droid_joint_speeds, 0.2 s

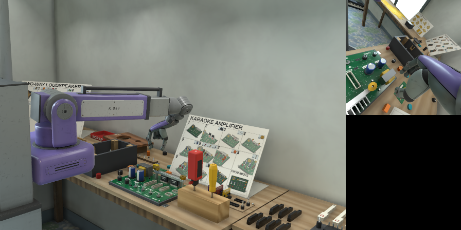R joints 11 85 81 33 -105 -117, 544 0 148, -3 2 -100, -34 94 2, 38, tips 15 21 122, 24 74 123, 6 74 123, -9 31 78, -18 32 69. Torso joints 690. Base. Camera -627 -1189 646, 72 67 -21, 69 -73 3

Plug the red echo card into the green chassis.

[0.02, 0.00, 0.001, 0.02, 0.06, 0.03, 0.59, 0.000, 0.000, 0.000, 0.000, 0.000, 0.000, 0.000, 0.000, 0.000, 0.000, 0.000, 0.000, 0.000, 0.000, 0.000, 0.000, 0.000, 0.000, 0.00]
